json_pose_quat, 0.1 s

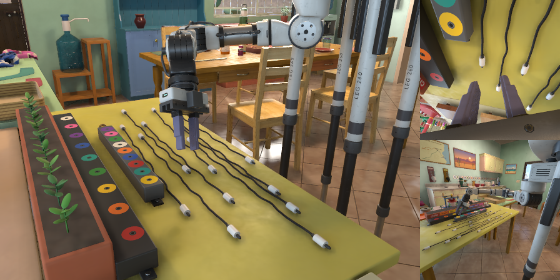R 765 211 124, 18 47 -86, -93 -21 -30, 30. Base. Camera 1079 862 434, -46 -80 -38, -87 49 1
{"arm": {"position": [0.765, 0.211, 0.124], "rotation": [0.251, -0.773, 0.577, 0.073], "gripper": 0.030}, "base": [0.000, 0.000, 0.000]}

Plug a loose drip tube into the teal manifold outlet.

{"arm": {"position": [0.787, 0.215, 0.099], "rotation": [0.242, -0.709, 0.639, 0.175], "gripper": 0.023}}
